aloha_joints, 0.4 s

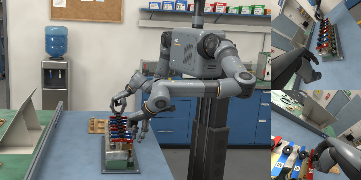R joints -7 25 -43 121 -23 -94 81, 416 -167 176, 0 0 -100, 79 -61 0, 15, tips 11 31 122, 25 62 123, 6 63 124, -13 41 59. L joints 15 65 -24 103 90 -58 -60, 539 300 216, 17 4 -98, -25 97 0, 13, tips 16 -26 123, 25 -67 125, 6 -43 74, -13 -40 67. Torso joints 890. Base. Camera 1129 1417 719, -44 -87 -23, -89 45 5
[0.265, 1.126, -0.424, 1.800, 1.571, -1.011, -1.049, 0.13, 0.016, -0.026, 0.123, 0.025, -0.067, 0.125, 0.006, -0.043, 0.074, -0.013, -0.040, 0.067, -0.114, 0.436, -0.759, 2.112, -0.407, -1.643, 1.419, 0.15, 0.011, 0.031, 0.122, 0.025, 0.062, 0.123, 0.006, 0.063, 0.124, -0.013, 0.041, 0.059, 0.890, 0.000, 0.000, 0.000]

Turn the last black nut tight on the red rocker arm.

[0.263, 1.127, -0.423, 1.801, 1.571, -1.010, -1.049, 0.13, 0.016, -0.026, 0.123, 0.025, -0.067, 0.125, 0.006, -0.043, 0.074, -0.013, -0.040, 0.066, -0.089, 0.326, -0.746, 2.038, -0.478, -1.772, 1.532, 0.00, 0.024, 0.064, 0.107, 0.024, 0.051, 0.119, 0.006, 0.045, 0.116, -0.013, 0.042, 0.057, 0.891, 0.000, 0.000, 0.000]
